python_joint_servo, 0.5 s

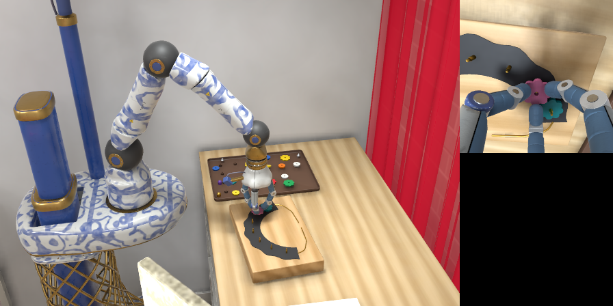R joints 24 21 9 117 -4 42 -84, 442 -116 917, 1 0 -100, 32 95 0, 21, tips 0 -16 146, 17 10 147, -18 10 147. Torso joints 521. Base. Camera 245 -1366 1871, 8 85 -52, 99 -12 -4
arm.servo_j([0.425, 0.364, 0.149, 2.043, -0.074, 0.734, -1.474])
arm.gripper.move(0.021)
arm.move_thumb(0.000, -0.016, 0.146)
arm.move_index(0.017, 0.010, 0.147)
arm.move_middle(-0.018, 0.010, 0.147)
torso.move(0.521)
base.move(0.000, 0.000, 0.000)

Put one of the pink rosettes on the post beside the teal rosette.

arm.servo_j([0.421, 0.389, 0.145, 2.056, -0.081, 0.695, -1.468])
arm.gripper.move(0.006)
arm.move_thumb(0.000, -0.009, 0.143)
arm.move_index(0.007, 0.003, 0.142)
arm.move_middle(-0.006, 0.004, 0.142)
